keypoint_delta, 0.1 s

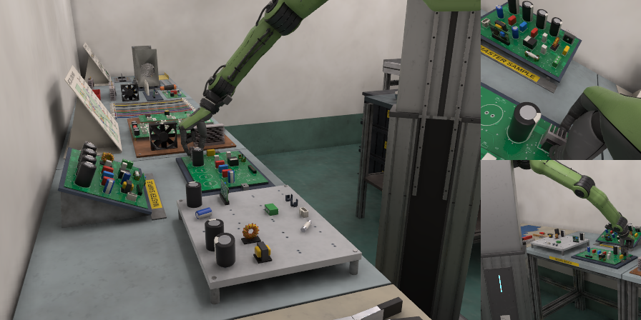R -155 414 1285, 2 99 -12, -96 -1 -27, 6, tips 15 32 124, 16 62 125, 7 45 62, -10 43 56. Base. Camera 414, -1 33 94, 100 2 0

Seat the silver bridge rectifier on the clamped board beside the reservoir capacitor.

R500500500505499500496500498t500498500i500502500m500500500r500500500
